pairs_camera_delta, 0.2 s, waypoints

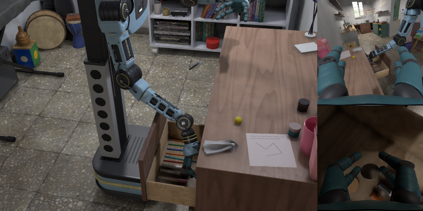R 170 280 1600, 27 96 2, -92 27 -29, 34, tips 19 -25 131, 19 25 131, -19 29 131, -19 -29 131. L 322 -400 1706, -50 61 -62, -84 -18 50, 112, tips 19 66 131, 19 -66 131, -19 -66 131, -19 66 131. Camera 1279, -4 -78 -62

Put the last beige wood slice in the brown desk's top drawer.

R: position x=+26 y=+17 z=+12 rotation rx=+0.2 ry=-5.0 rz=-4.2 grip=+1 thumb thumb_x=+0 thumb_y=+0 thumb_z=+0 index index_x=+0 index_y=+0 index_z=+0 middle middle_x=+0 middle_y=-3 middle_z=-1 ring ring_x=+0 ring_y=+3 ring_z=-1 | L: position x=+0 y=+0 z=+0 rotation rx=-0.1 ry=+0.1 rz=+0.0
